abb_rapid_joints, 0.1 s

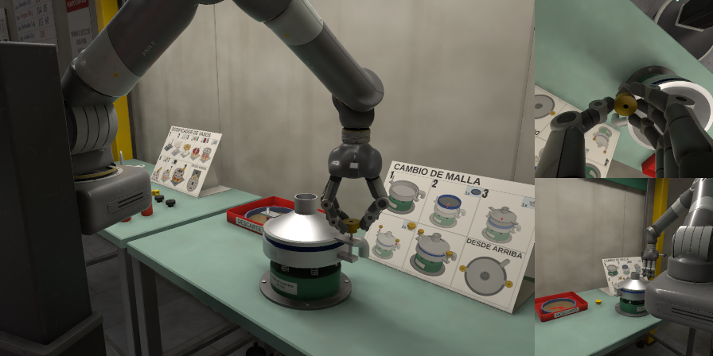R joints 95 46 49 101 -59 62 -142, 344 -476 213, 0 0 -100, -13 99 0, 33, tips 0 -27 175, 30 18 176, 0 30 179, -30 20 176. Torso joints 865. Base. Camera -536 -652 542, 89 38 -25, 39 -92 -2
MoveAbsJ [95.4,45.9,49.2,101.3,-59.4,62.4,-142.3], vmax, fine, tool0;
g_MoveTo 33.1;
Set_thumb [0.0,-26.5,174.8];
Set_index [30.3,17.7,176.1];
Set_middle [0.0,29.9,178.7];
Set_ring [-30.3,19.6,176.2];
Set_torso [864.8];
Set_base [0.0,0.0,0.0];

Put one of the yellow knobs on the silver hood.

MoveAbsJ [95.1,46.3,48.9,101.0,-59.6,62.2,-142.1], vmax, fine, tool0;
g_MoveTo 18.4;
Set_thumb [0.0,-18.9,172.3];
Set_index [30.3,18.2,176.1];
Set_middle [0.0,17.1,175.6];
Set_ring [-30.3,19.4,176.1];
Set_base [0.1,0.0,0.0];
